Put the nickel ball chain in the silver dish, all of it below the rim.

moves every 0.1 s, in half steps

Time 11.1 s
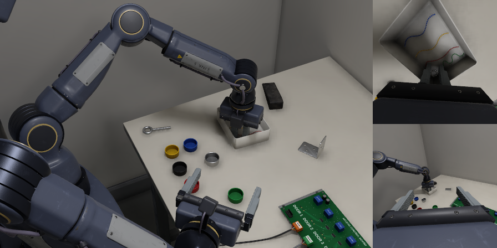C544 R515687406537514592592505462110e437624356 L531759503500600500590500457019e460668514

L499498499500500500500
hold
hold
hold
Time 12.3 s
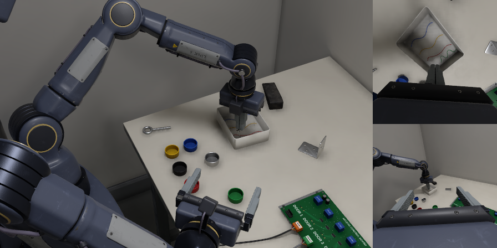C544 R515687406537514592592505462110e437624356 L531746503503600502586499450000e456661513

L496472499508532489500
L497474497510534487500
L496474496511536489500
L496474493510536490500
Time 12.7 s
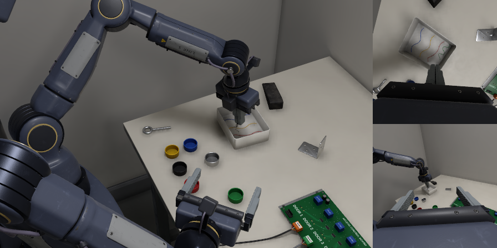C544 R515687406537514592592505462110e437624356 L530741503511599507573497432000e451656513

L494474494508534489500
L496474496508534489500
L496476496508532489500
L496482496507524493500
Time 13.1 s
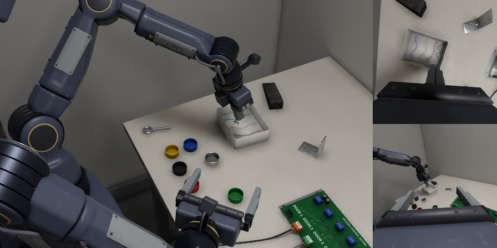C544 R515687406537514592592505462110e437624356 L530735502523597510549497413000e445652514

L497488497504514496500
L499494499
L497498500501502499500
hold
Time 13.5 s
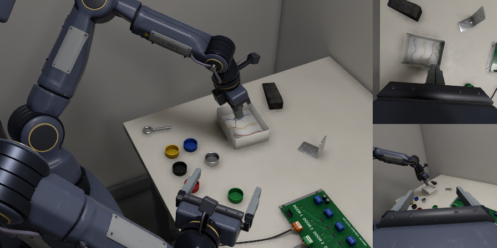C544 R515687406537514592592505462110e437624356 L529734501526596510543498410001e443650514

hold
L500498500
hold
L499498499
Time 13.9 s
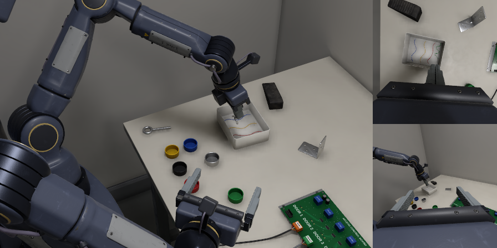C544 R515687406537514592592505462110e437624356 L529734501526596511543498410001e443650514

hold
hold
hold
hold
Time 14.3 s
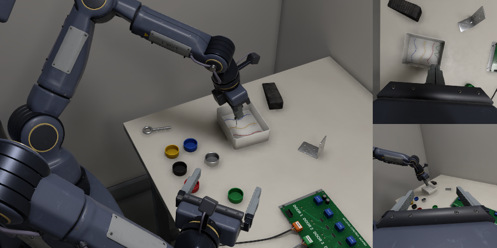C544 R515687406537514592592505462110e437624356 L529733501526596511543498410001e443650514

hold
hold
hold
hold
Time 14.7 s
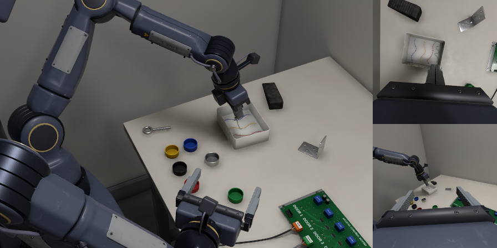C544 R515687406537514592592505462110e437624356 L529733501526596511543498410001e443650514

hold
hold
hold
hold
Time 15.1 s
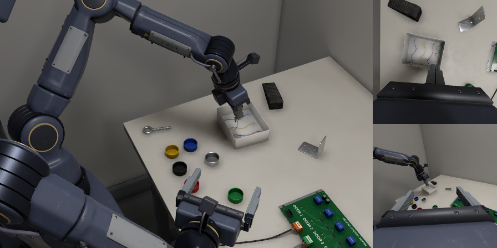C544 R515687406537514592592505462110e437624356 L529733501526596511543498410001e443650514

hold
hold
hold
hold
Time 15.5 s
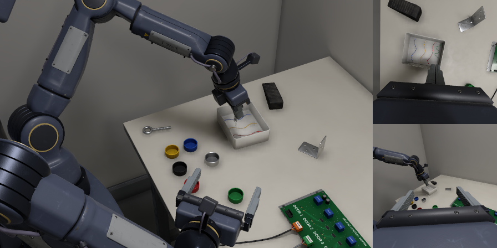C544 R515687406537514592592505462110e437624356 L529733501526596511543498410001e443650514

hold
hold
hold
hold
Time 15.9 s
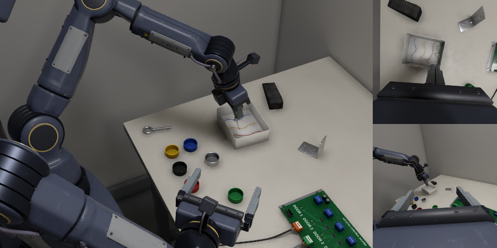C544 R515687406537514592592505462110e437624356 L529733501526596511543498410001e443650514

hold
hold
hold
hold
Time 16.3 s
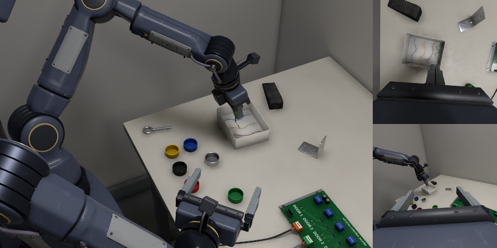C544 R515687406537514592592505462110e437624356 L529733501526596511543498410001e443650514

hold
hold
hold
hold
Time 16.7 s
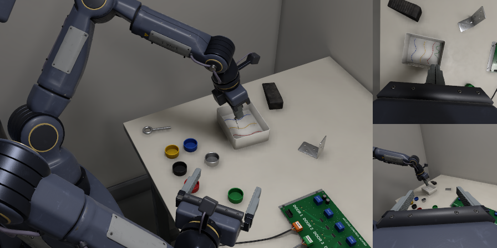C544 R515687406537514592592505462110e437624356 L529733501526596511543498410001e443650514

hold
hold
hold
hold
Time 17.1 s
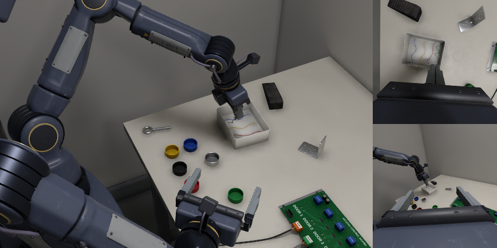C544 R515687406537514592592505462110e437624356 L529733501526596511543498410001e443650514

hold
hold
hold
hold
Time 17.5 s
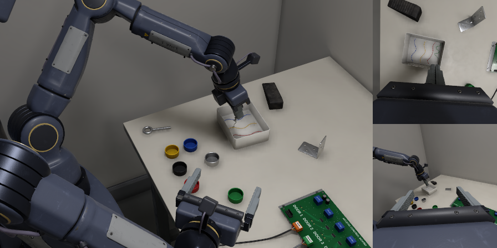C544 R515687406537514592592505462110e437624356 L529733501526596511543498410001e443650514

hold
hold
hold
hold
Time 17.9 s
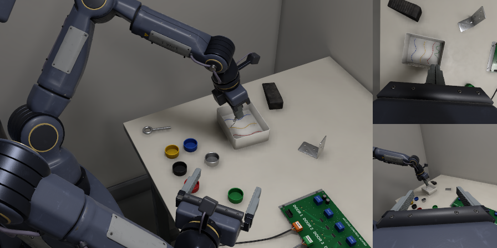C544 R515687406537514592592505462110e437624356 L529733501526596511543498410001e443650514

hold
L493500493500502500500
L486504486500506500500
L473510476501510499500
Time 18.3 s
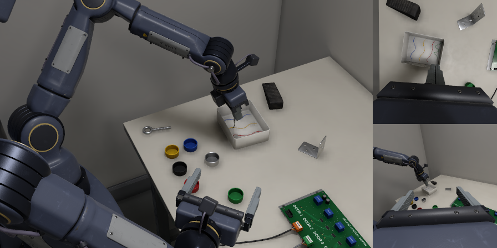C544 R515687406537514592592505462110e437624356 L528734500526596510542498409001e442650514

L462516465501514499500
L452522452501522499500
L448526448503526497500
L450528451503524497500
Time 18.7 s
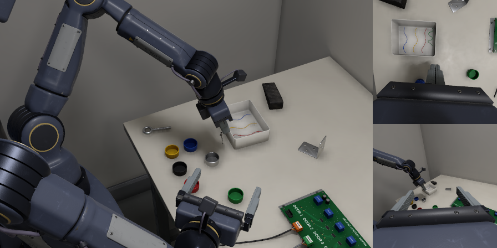C544 R515687406537514592592505462110e437624356 L518739490529595508527499404001e438647514

L460526461501516499500
L474524475500508500500
L489516489
L494508494
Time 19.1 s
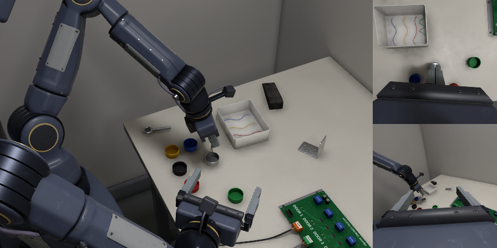C544 R515687406537514592592505462110e438624356 L513744485530595506520500402001e438646513

hold
hold
hold
hold
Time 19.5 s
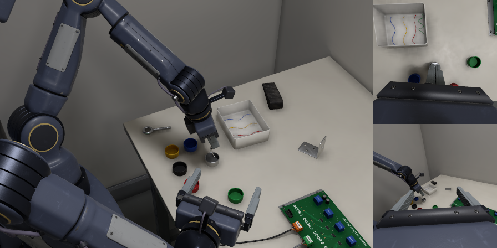C544 R515687406537514592592505462110e438624356 L513744484530595506520500402001e438646513

hold
hold
hold
hold
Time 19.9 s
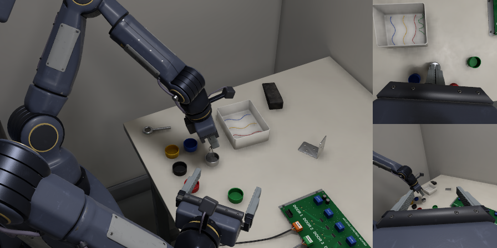C544 R515687406537514592592505462110e438624356 L513744484530595506520500402001e438646513

hold
hold
hold
hold
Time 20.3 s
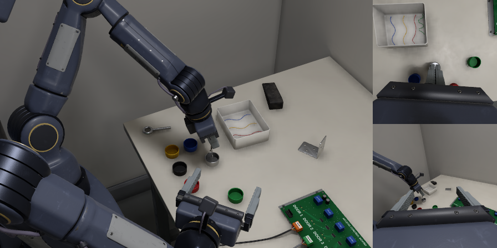C544 R515687406537514592592505462110e438624356 L513744484530595506520500402001e438646513

hold
hold
hold
L499506499
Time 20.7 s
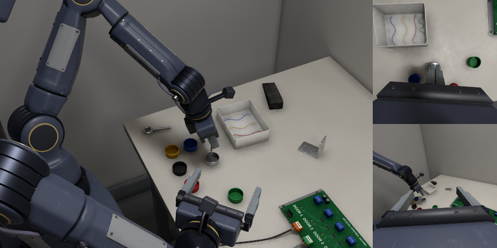C544 R515687406537514592592505462110e438624356 L513744484530595506520500402001e438646513

L499514499
L499522499
L499526499
L499530499
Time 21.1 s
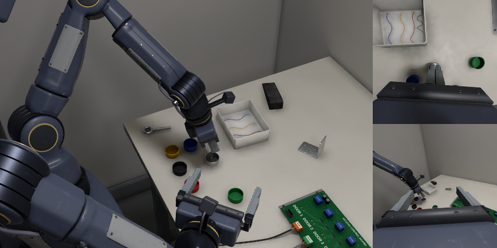C544 R515687406537514592592505462110e438624356 L513749484530595506520500402001e440648513

L499528499
L499522499
L497516500
L497508500
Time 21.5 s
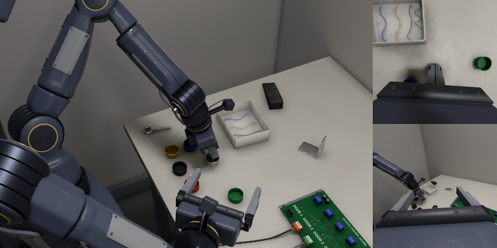C544 R515687406537514592592505462110e437624356 L513755484530595506520500402001e443650513

hold
hold
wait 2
L499498499500500500510
L499498499500500500508
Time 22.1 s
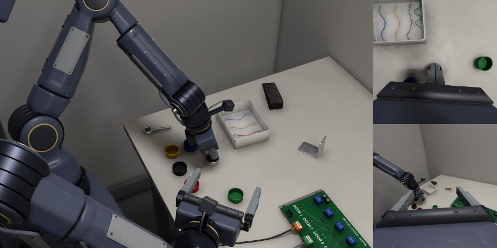C544 R515687406537514592592505462110e437624356 L512755484530595506520500402001e444650513

hold
hold
L500494500
L500486500
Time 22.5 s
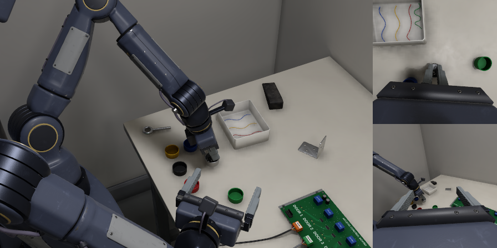C544 R515687406537514592592505462110e437624356 L513754484530595506520500402011e443650513

L497476500
L494466500
L489456497500500500514
L482446496
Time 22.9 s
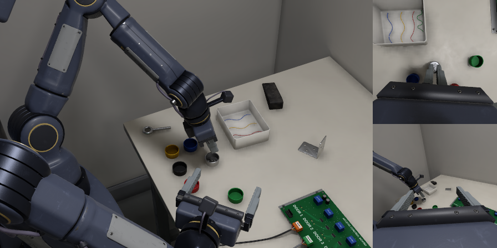C544 R515687406537514592592505462110e438624356 L511746484530595506520500402007e439646513

L473444496500500500532
L472444494
L477452494500500500524
L484468496
